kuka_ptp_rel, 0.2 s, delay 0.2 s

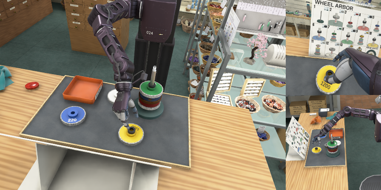R joints 101 16 -124 66 72 -31 101, 697 -19 91, 17 49 -86, 94 -34 0, 32, tips 13 9 105, 12 70 106, 5 37 61, -9 35 53, -18 33 47. Torso joints 655. Base. Camera 1192 36 661, -75 -4 -66, -14 99 10

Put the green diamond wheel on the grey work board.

PTP_REL {A1 3.82, A2 5.05, A3 0.76, A4 9.96, A5 -1.84, A6 -0.90, A7 0.45}
GRIP(31.8)
SET_little({little_x 0.3, little_y -0.1, little_z 0.9})
